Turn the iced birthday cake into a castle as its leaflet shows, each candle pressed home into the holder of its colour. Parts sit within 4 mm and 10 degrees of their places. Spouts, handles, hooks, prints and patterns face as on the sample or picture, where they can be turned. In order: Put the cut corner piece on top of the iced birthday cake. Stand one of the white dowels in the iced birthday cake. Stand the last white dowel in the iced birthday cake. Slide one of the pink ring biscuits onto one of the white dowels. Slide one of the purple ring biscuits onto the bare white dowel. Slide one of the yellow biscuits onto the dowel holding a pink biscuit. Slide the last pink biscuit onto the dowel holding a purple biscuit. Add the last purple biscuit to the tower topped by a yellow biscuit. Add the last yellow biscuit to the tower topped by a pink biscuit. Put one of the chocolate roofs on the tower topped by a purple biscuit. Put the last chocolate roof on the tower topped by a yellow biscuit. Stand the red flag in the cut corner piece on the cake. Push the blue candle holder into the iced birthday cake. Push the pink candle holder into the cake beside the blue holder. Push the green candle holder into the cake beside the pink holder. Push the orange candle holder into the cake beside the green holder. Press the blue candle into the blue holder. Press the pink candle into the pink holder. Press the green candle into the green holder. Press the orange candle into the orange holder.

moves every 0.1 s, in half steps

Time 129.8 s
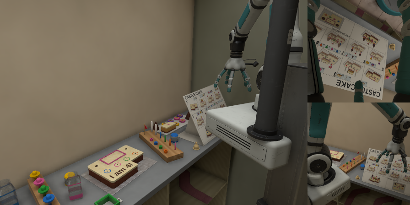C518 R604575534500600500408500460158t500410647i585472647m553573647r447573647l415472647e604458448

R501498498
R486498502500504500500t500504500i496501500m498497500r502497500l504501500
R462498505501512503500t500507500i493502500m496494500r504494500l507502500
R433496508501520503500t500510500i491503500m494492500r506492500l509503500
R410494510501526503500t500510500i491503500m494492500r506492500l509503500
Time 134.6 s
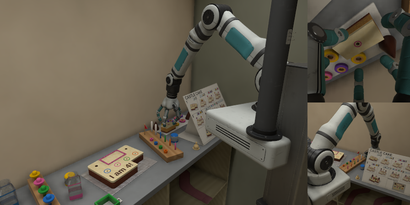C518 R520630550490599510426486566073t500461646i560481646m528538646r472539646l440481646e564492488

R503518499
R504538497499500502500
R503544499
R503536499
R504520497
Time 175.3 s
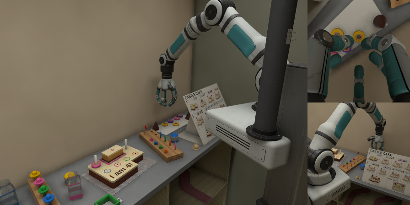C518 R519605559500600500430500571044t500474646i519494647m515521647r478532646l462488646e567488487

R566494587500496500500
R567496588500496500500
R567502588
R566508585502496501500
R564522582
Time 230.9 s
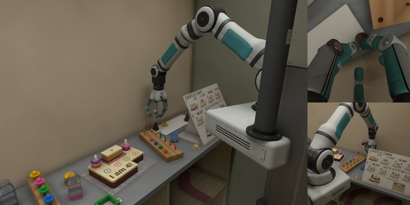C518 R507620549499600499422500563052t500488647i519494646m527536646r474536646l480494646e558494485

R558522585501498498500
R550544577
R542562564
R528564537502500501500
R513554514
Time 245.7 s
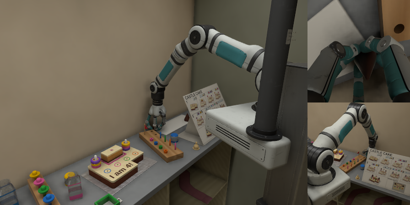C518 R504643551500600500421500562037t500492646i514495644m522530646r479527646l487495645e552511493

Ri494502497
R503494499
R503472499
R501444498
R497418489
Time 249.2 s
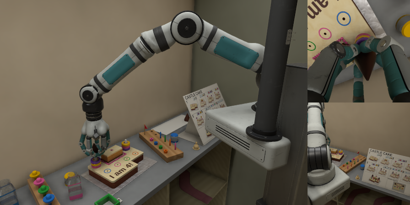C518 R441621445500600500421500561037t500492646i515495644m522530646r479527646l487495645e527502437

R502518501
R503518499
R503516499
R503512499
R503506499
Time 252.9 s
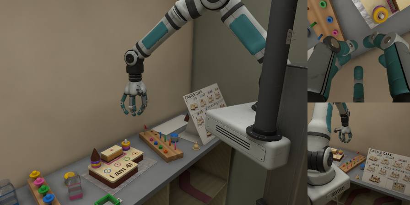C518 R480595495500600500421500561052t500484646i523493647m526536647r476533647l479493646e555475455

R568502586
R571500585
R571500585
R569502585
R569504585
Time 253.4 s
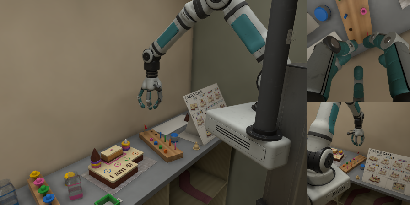C518 R498596519500600500421500561052t500484646i523493647m526536647r476533647l479493646e562475465

R568502586
R570500587
R571502585
R569502585
R569502585
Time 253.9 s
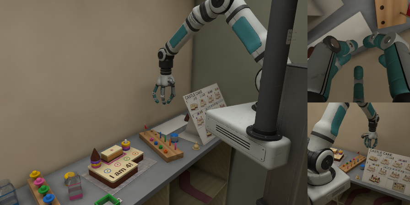C518 R517597543500600499421500561052t500484646i523493647m526536647r476533647l479493646e569478476

R569502585
R569502585
R569504585
R568508586
R569514585
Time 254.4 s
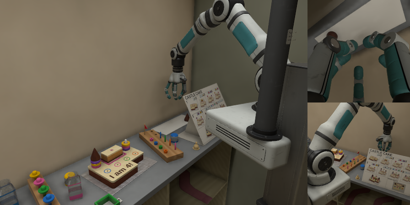C518 R535599567500600499421500561052t500484646i523493647m526536647r476533647l479493646e575485488

R567524584
R565534580
R559550573
R553566563
R541582548
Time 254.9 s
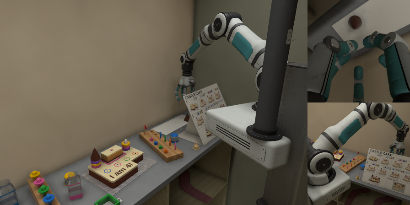C518 R552611588500600499421500561052t500484646i523493647m526536647r476533647l479493646e580501503

R529590535
R517580520
R508558506
R503528499
R501506498
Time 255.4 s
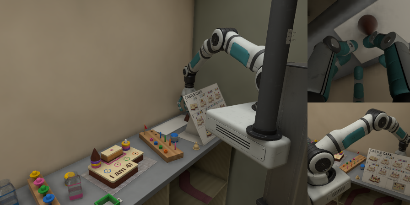C518 R556629594500600500421500561052t500484646i523493647m526536647r476533647l479493646e581514509

hold
hold
R495494484500506500500t500490500i502499500m490487500r509488500l496499500
R491492469500512500500t500486500i505498500m491488500r507491500l492498500
R490496463502514501500t500485500i508497500m495493500r503496500l490497500
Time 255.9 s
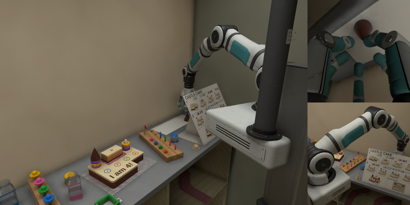C518 R554628590500600500425500566044t500473646i526492647m519527647r482525647l475492646e580511508

R491502469500514500500
R496502482r499502500
hold
hold
R501498498
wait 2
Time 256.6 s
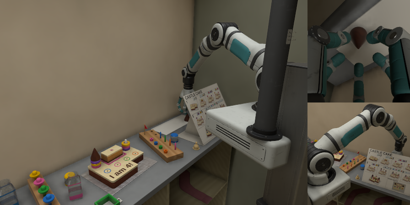C518 R553629586500600500428500569050t500467647i531490647m520527647r481527647l469490646e579508506

R503514499
R503530499
R503546499
R501552498502502501500
R502546496
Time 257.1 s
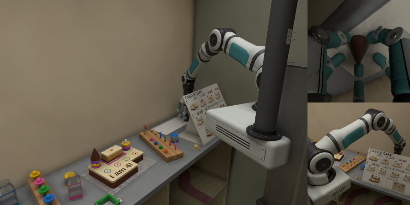C518 R553640586500600500428500570050t500467647i531490647m520527647r481527647l469490646e578514509

R501530498
R503514499
hold
hold
Rt500502500i498501500m499498500r501498500l501500500
Rt500505500i495502500m497496500r503496500l505501500
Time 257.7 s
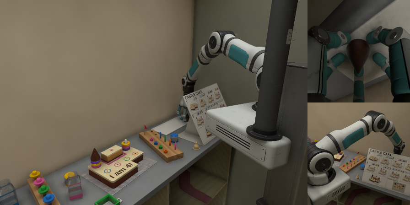C518 R553643587500600500428500570049t500468647i531490647m519526647r481526647l469490646e578517510

Rr503496500
Rt500505500i495501500m497496500r503496500l505502500
Rt500500501i495501500m497496500r503496500l505502500
Rt500499500i495501500m497496500r503496500l505502500
Ri495502500m497496500r503496500l505502500
Ri500501500m497496500r500500499l500500499
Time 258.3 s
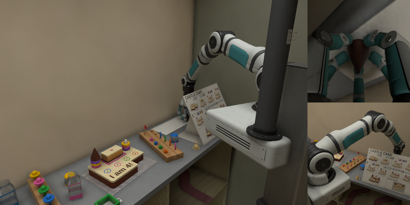C518 R553642587500600500428500570038t500470647i525491647m515520647r485521647l476492647e578517510

Rt500503499i497502498m498498498r502497498l503501498
Rt500506498i492503496m496494496r505493496l508503496
Rt500509496i488505494m493491494r508489494l513505494
Rt500509496i487505494m493490494r508489494l514505494
Rt500508497
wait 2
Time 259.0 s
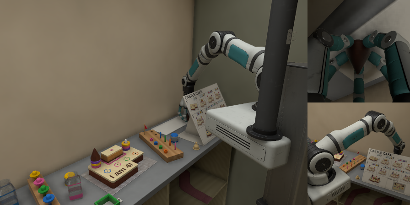C518 R553643587500600500428500570033t500474646i523492646m514519646r486520646l476492646e578517510

R490480493t500507497
R473460486
R453444474
R438442459
R431446447
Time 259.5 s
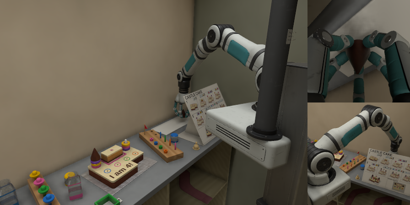C518 R543633581500600501428500570033t500474646i523492646m514519646r486520646l476492646e574509505

R432454436
R435458429
R440462424
R441464423
R440464424
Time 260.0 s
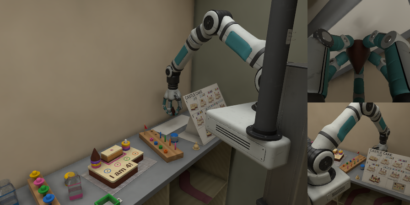C518 R525622562500600501428500570033t500474646i523492646m514519646r486520646l476492646e566495493

R440462424
R440464424
R441468423
R442472421
R442476421
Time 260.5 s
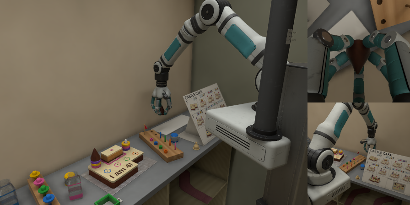C518 R508613541500600501428500570033t500474646i523492646m514519646r486520646l476492646e560487480

R441484418
R442490416
R442494416
R442494416
R442498415i488506494m494491495r507489494
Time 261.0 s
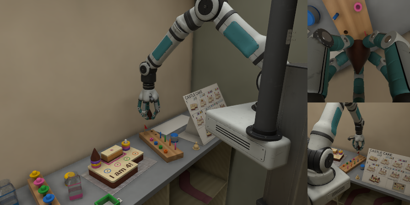C518 R491611518500600501428500570033t500474646i523492646m514519646r486520646l476492646e553484469

R444498416
R444498416
R442500415
R442504415
R444516420
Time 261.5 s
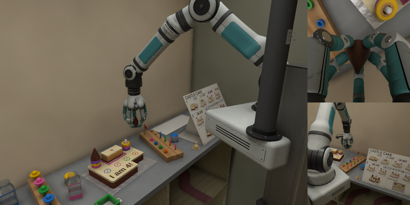C518 R474612495501600501428500570033t500474646i523492646m514519646r486520646l476492646e545485459

R448526426
R461534444
R475532465
R492518485
R502504496
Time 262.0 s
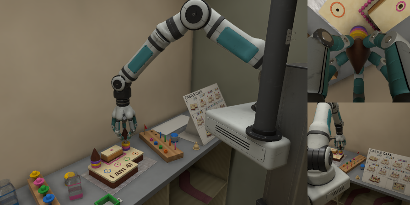C518 R464620482500600501428500570033t500474646i523492646m514519646r486520646l476492646e538491454

hold
R503496499
hold
R503502499
R503508499499498502500
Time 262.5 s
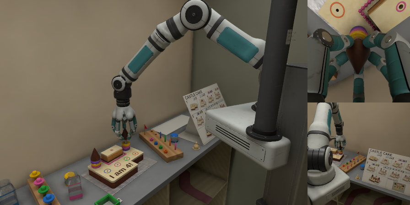C518 R464620482500600500428500570033t500474646i523492646m514519646r486520646l476492646e538491454

R503514499
R503518499500500500500
R503520499
R503518499
R503510499
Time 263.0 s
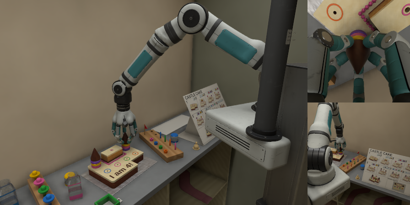C518 R464626482500600500428500569033t500474646i523492646m514519646r486520646l476492646e536494455

R503504499i489506495m495491496l514505493
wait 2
R503498499
hold
Rt500505498i491504496m495493497r505491496l510504495
Rt500502500i497501499m498497499r502497499l504501499
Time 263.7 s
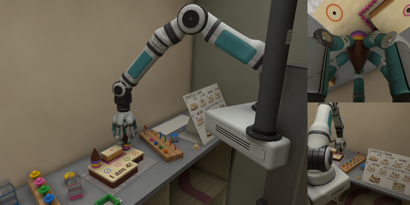C518 R464626482500600500428500569034t500474646i524492646m514519646r486520646l477492646e536495455

Rt500499500i501500500m501500500r500501500l499500500
hold
Ri501500500m501501500r499500500
Rt500499500r499500500l499500500
Rt500497500i503500500m501502500r498502500l498499500
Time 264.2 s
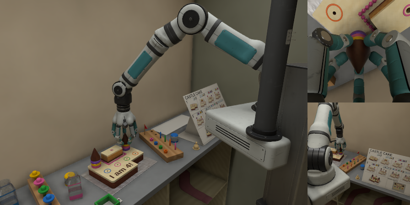C518 R464626482500600500428500569037t500472646i526491647m515521647r485522647l475492647e536495455

Rm501502499r498502499l497499499
Ri502499500
Ri502499500m502503500r498502500l497499500
hold
hold
hold
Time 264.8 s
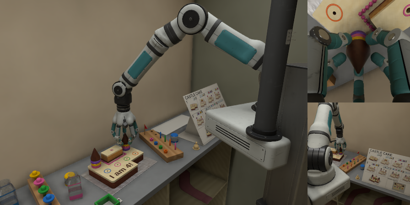C518 R464626482500600500428500569045t500469646i529491647m518525646r482525646l471491646e536495455

Rm501501500
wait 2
R503470499500510500500t500503500i496501500m498497500r502498500l503501500
R504444500500522500500t500504500i495502500r503497500l504501500
R509424509500530500500i495502500m497496500r503496500l504501500
R516422522500536500500t500504500i496501499m497496500r502496500l504501500
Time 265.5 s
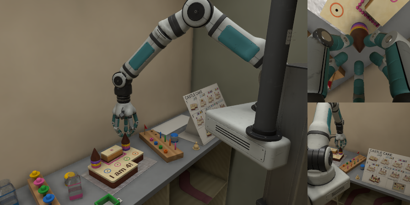C518 R465614484500600500441500581037t500473646i525492647m516522646r485522646l474492646e540489454

R526440547500538500500t500502499i496501498m498497499r502497499l503501499
R534468569500538500500t500508497i487504494m493490495r507490495l512504495
R540494581500538500500t500501500i500500501m500499500r501499500l502501500
R541508582500538500500t500502499i497501498m497496498r503496498l504501498
R544518581500536500500t500497502i506498503m503504503r497504503l496499503
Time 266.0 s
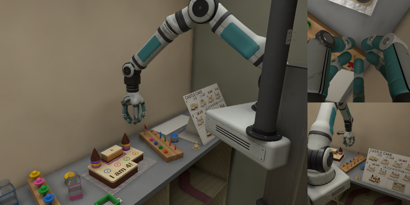C518 R475610504500600500474500597025t500477645i519494644m512516644r488516644l481494644e546486462

R542520580500536500500t500500501i499500500m499500500r500499500l501500500
R542522580500538500500t500505498i493502497m496495497r504494497l507502497
R541522577502536501500t500500501i502499501m501502501r499502501l498499501
R533524564502530501500
R523522543500524500500
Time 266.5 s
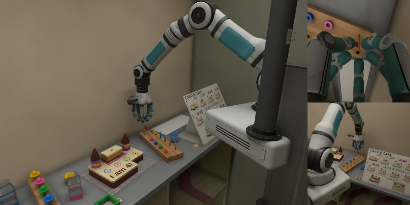C518 R484617524499600499506501600028t500477646i521493646m513518646r487518646l479493646e548491473

R514514521501514498500r498503501
hold
hold
hold
R504514497
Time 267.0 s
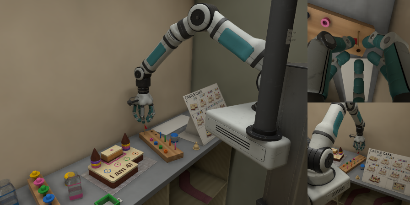C518 R485618525500600500510500600031t500477647i522493646m514519646r486520646l478493646e548492474

R504534497
R504550497
R503556499
R503548499
R503532499
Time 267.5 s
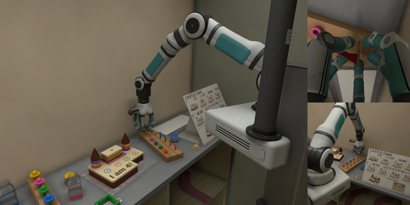C518 R485632525500600500510500600031t500477647i522493646m514519646r486520647l478493646e545500477

R503514499
hold
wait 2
Rt500509500i494502500m497495500r503495500l506502500
hold
Rt500509500m497495500r503495500
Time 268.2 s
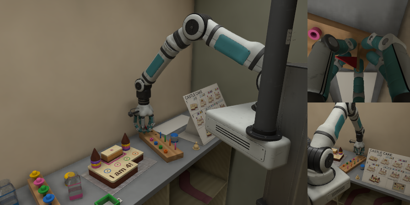C518 R485633525500600500510500600022t500483647i519494647m512516647r488517647l481494647e544501478

Rt500510498i495502500m496495500r504495500l505502500
Rt500511497m496495500r504495500
Rt500508498m496495500r504495500l503501500
Rm496495499r504495499
Rm495493498r505494498
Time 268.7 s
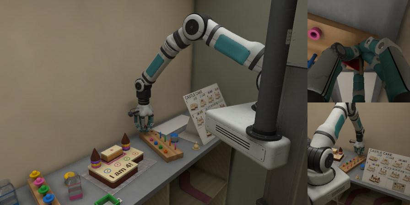C518 R485633525500600500510500600004t500494645i515496647m507510647r492510647l486496647e544501478

Rm495493496r505493497
Rt500503498m494492495r505493497
Rt500505497m492491493r506492496
Rt500506496m492491493r508491494
R504494497t500508495m491491493r509491493
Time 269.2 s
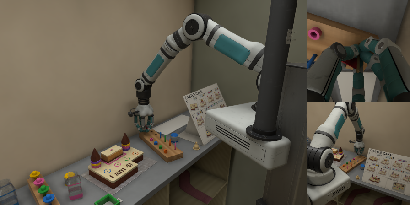C518 R485633525500600500510500600000t500493646i515495647m505506646r494507647l486495647e544501478

R504478497t500509494m491491492r510492492
R503458499499496502500
R501436498499482502500
R500422491500468500500
R488420471501452498500
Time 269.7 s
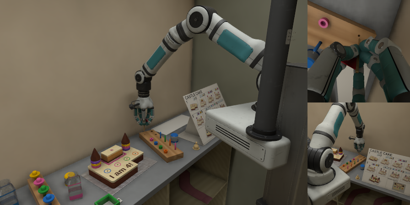C518 R485620524499600500497500600000t500493646i515495647m505506646r495507647l486495647e548493475

R476426450500442500500
R466442431500438500500
R459456421500436500500
R458466416500436500500
R458470416500438500500
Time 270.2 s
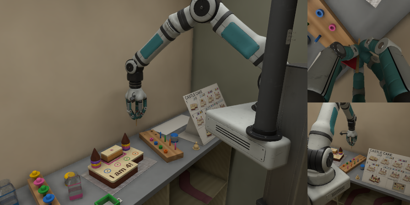C518 R475606506500600500442499581000t500493646i515495647m505506646r495507647l486495647e548485463

R458472416500438500500
R459472414500438500500
R459474414498438499500
R456476415500438500500
R456486415500438500500
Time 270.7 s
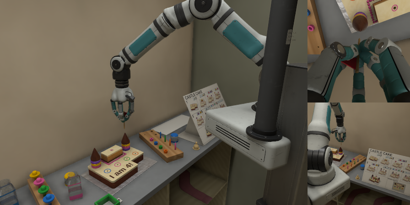C518 R463599483500600501406500535000t500493646i515495647m505506646r495507647l486495647e544483452

R456498415500438500500
R463524423500438500500
R469546437499440502500
R483552462497452501500
R495544484499466502500
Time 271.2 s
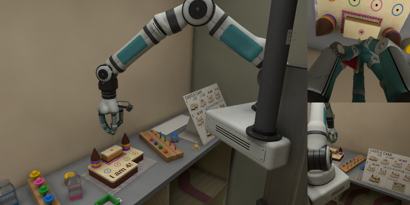C518 R453607464500600500402500480000t500493646i515495647m505506646r495507647l486495647e537489445

R503526495500482500500
R504506497500494500500
hold
hold
R499502497506502501500
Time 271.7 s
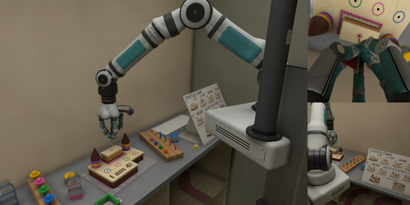C518 R453610464500600500404500472000t500493646i515495647m505506646r495507647l486495647e536490445

R496506495510504503500
R498512495
R503516499
R504520500
R503522499
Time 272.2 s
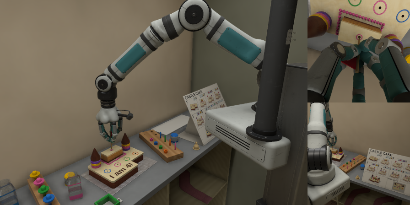C518 R452615463499600504404500474000t500493646i515495647m505506646r495507647l486495647e534492444

R503530499
R503536499502500501500
R503532499
R503520499
hold
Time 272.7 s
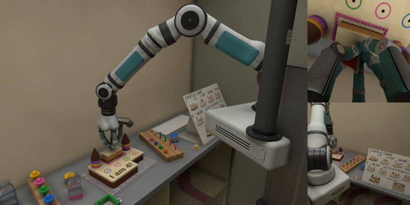C518 R451622463499600505404500474000t500493646i515495647m505505645r495507646l486495647e531496444

hold
hold
Rt500492500i506498500m503505501r497505501l494498500
hold
Rt500492500m503505501r497505501
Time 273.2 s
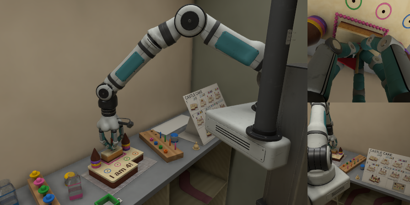C518 R452623464499600505404500474009t500486645i519494647m507509646r493510647l481494647e531496444

Rt500491500i506498500m504505501r496505501l494498500
Rt500490499i506498499m504505500r496505500l494498499
Rt500488501i506498499m503505500r496505500l494498499
Ri505499500m503505500r496505500l495499500
Rm503505500r496505500
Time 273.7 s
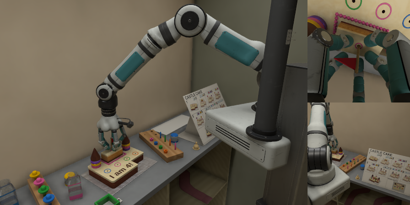C518 R452623464499600505404500474029t500472646i526492646m511515646r488517647l474492646e531496444

Rm504505500r496505500
Rm504505500r496505499
Rm504505500
Rm503504501
R503494499t500501500i499500500m501502500r500500501l501500500
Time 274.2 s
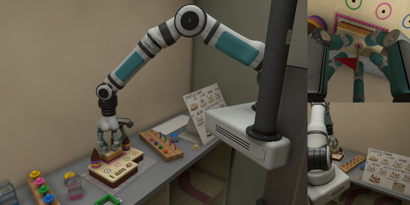C518 R452623464499600505404500474040t500471646i527492646m516522646r483523646l473492646e531496444

R503474499t500502499i496501499m498497499r503497499l504501499
R503452499t500501500i499500500m500500501r501500500l501500500
R504430500500502500500t500502500i497501499m498498499r502498499l503501499
R512424504498504499500t500500501i501499501m501501501r499501501l499499501
R533442519498508499500
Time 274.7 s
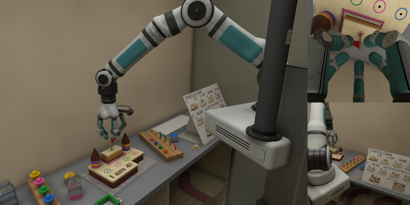C518 R453608464499600504403500476037t500473646i525492646m515521646r485521646l475492646e536489444

R555472537500512500500
R571498550500514500500l499500500
R578514553497516501500
R582522555497516501500
R582522555498516499500
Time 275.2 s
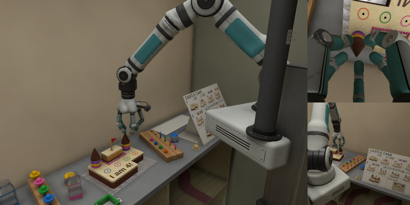C518 R473610479499600503401499490038t500473647i526491647m516522647r484522647l474492647e546481450

R582522555498516499500
R582522555498516499500
R580528554498516499500
R577534552498516499500
R570548547498516499500
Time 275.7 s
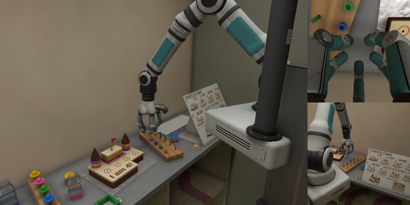C518 R494618494500600501400500505038t500473647i526491647m516522647r484522647l474492647e552479458

R557560538500516500500
R536558523500512500500
R517546511500508500500
R508524502
R504506500500502500500
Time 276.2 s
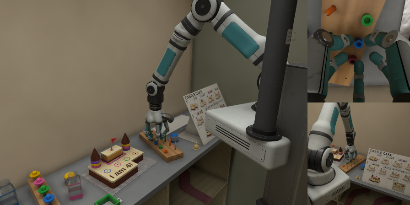C518 R501631498500600500401500513038t500473647i526491647m516522647r484522647l474492647e550484466

hold
hold
R501512498t500502500i498501500m498498500r501498500l502501500
R502528496t500505500i495502500m497496500r503495500l505502500
R504532497t500505500i495502500m496495500
